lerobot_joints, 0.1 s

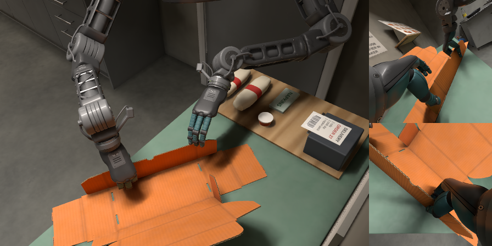R joints 39 33 -32 78 47 -78 -5, 615 -280 848, -24 -11 -96, 88 40 -27, 0, tips 15 39 123, 21 53 125, 4 51 124, -12 48 122. L joints 48 26 -74 108 5 -56 58, 537 -68 914, 35 -20 -91, -80 44 -40, 73, tips 15 -3 124, 21 -91 126, 4 -90 125, -13 -91 122. Torso joints 354. Base. Camera 1120 -81 1608, -67 -3 -74, 5 100 -8
{"right_j1.pos": 39.2, "right_j2.pos": 32.7, "right_j3.pos": -32.4, "right_j4.pos": 77.9, "right_j5.pos": 46.8, "right_j6.pos": -78.2, "right_j7.pos": -5.2, "right_grip.pos": 0, "right_thumb_x.pos": 15.3, "right_thumb_y.pos": 39.3, "right_thumb_z.pos": 122.9, "right_index_x.pos": 21.0, "right_index_y.pos": 52.6, "right_index_z.pos": 124.9, "right_middle_x.pos": 3.9, "right_middle_y.pos": 51.1, "right_middle_z.pos": 124.3, "right_ring_x.pos": -12.3, "right_ring_y.pos": 48.2, "right_ring_z.pos": 121.8, "left_j1.pos": 48.0, "left_j2.pos": 25.8, "left_j3.pos": -74.2, "left_j4.pos": 107.7, "left_j5.pos": 4.7, "left_j6.pos": -56.1, "left_j7.pos": 58.5, "left_grip.pos": 76, "left_thumb_x.pos": 15.0, "left_thumb_y.pos": -2.9, "left_thumb_z.pos": 124.4, "left_index_x.pos": 21.0, "left_index_y.pos": -90.6, "left_index_z.pos": 125.7, "left_middle_x.pos": 4.2, "left_middle_y.pos": -90.5, "left_middle_z.pos": 125.1, "left_ring_x.pos": -12.6, "left_ring_y.pos": -91.2, "left_ring_z.pos": 121.9, "t1.pos": 354.2, "forward.pos": 0.0, "left.pos": 0.0, "turn_left.pos": 0.0}

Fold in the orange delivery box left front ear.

{"right_j1.pos": 38.8, "right_j2.pos": 32.6, "right_j3.pos": -32.7, "right_j4.pos": 77.8, "right_j5.pos": 46.7, "right_j6.pos": -78.3, "right_j7.pos": -5.2, "right_grip.pos": 0, "right_thumb_x.pos": 19.6, "right_thumb_y.pos": 74.9, "right_thumb_z.pos": 102.2, "right_index_x.pos": 19.3, "right_index_y.pos": 33.3, "right_index_z.pos": 115.6, "right_middle_x.pos": 4.4, "right_middle_y.pos": 45.8, "right_middle_z.pos": 121.9, "right_ring_x.pos": -11.9, "right_ring_y.pos": 46.2, "right_ring_z.pos": 120.8, "left_j1.pos": 47.7, "left_j2.pos": 26.2, "left_j3.pos": -75.3, "left_j4.pos": 105.6, "left_j5.pos": 3.8, "left_j6.pos": -53.2, "left_j7.pos": 59.2, "left_grip.pos": 76, "left_thumb_x.pos": 15.2, "left_thumb_y.pos": -3.2, "left_thumb_z.pos": 124.3, "left_index_x.pos": 21.1, "left_index_y.pos": -90.6, "left_index_z.pos": 125.7, "left_middle_x.pos": 4.2, "left_middle_y.pos": -90.6, "left_middle_z.pos": 125.1, "left_ring_x.pos": -12.6, "left_ring_y.pos": -91.0, "left_ring_z.pos": 121.8, "t1.pos": 353.8, "forward.pos": 0.0, "left.pos": 0.1, "turn_left.pos": 0.0}
